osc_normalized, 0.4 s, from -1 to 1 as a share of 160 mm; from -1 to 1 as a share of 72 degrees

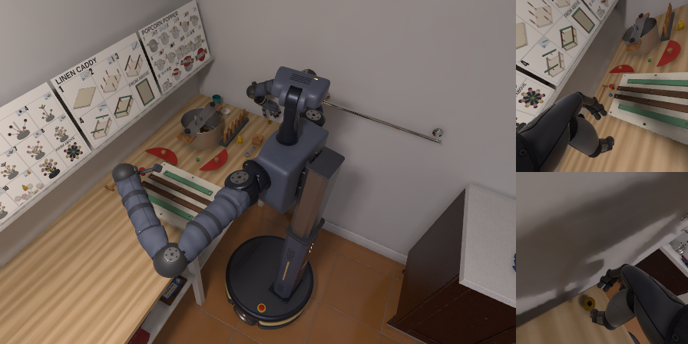R 446 -518 910, 0 -10 -100, -72 -69 7, 41, tips 15 19 124, 23 74 126, 6 75 125, -10 40 66, -22 39 59. L 430 401 1124, 0 0 -100, -87 50 0, 41, tips 16 -19 124, 24 -75 125, 6 -75 125, -10 -41 66, -21 -39 60. Base. Camera -334 761 2090, 36 -56 -75, -79 -60 7

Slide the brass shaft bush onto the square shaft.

[0.010, -0.008, -0.194, 0.000, 0.000, 0.000, 0.15, 0.000, 0.000, 0.000, 0.000, 0.000, 0.000, 0.000, 0.000, 0.000, 0.000, 0.000, 0.000, 0.000, 0.000, 0.000, 0.000, 0.000, 0.000, 0.000, 0.000, 0.000, 0.15, 0.000, 0.000, 0.000, 0.000, 0.000, 0.000, 0.000, 0.000, 0.000, 0.000, 0.000, 0.000, 0.000, 0.000, 0.000, 0.000, 0.000, 0.000]
